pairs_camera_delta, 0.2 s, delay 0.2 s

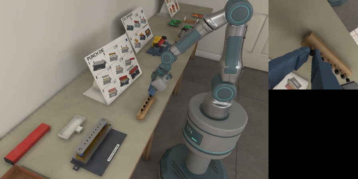R 101 23 1261, -35 79 50, 10 56 -82, 10. Base. Camera 820, 6 -80 -60

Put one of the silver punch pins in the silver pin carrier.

position x=-4 y=-39 z=-40 rotation rx=+0.0 ry=-1.2 rz=-0.8 grip=-10
